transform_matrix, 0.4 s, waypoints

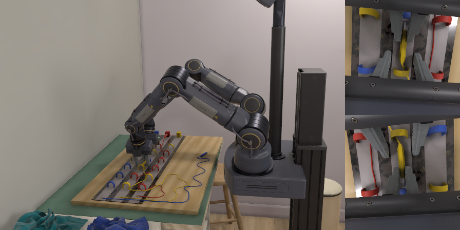R 543 -25 840, 1 37 -93, 100 -2 0, 10. L 543 20 842, 0 -37 -93, -100 2 -1, 41. Base. Camera 64 1595 1478, 20 -95 -25, -98 -20 -3
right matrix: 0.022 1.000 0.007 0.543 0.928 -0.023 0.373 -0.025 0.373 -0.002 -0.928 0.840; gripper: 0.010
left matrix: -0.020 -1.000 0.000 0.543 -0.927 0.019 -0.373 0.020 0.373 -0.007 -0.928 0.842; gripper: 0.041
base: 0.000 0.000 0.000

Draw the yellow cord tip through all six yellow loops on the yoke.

right matrix: 0.022 1.000 0.008 0.557 0.928 -0.023 0.372 -0.025 0.372 -0.001 -0.928 0.847; gripper: 0.001
left matrix: -0.022 -1.000 -0.001 0.557 -0.927 0.021 -0.373 0.020 0.373 -0.008 -0.928 0.849; gripper: 0.001
